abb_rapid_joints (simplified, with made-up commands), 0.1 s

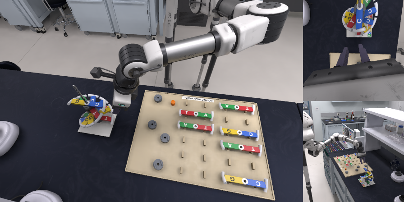R joints -28 105 91 96 70 63 12, 753 -277 190, 9 -41 -91, -98 -20 0, 32. Torso joints 676. Base. Camera 1009 -79 668, -52 -14 -84, -17 98 -6
MoveAbsJ [-28.0,105.1,91.0,95.9,70.2,63.5,12.1], v10, fine, tool0;
g_MoveTo 31.8;
Set_torso [676.2];
Set_base [0.0,0.0,0.0];

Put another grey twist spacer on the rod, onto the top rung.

MoveAbsJ [-36.5,103.4,93.0,102.7,74.9,55.8,5.1], v400, fine, tool0;
g_MoveTo 48.8;
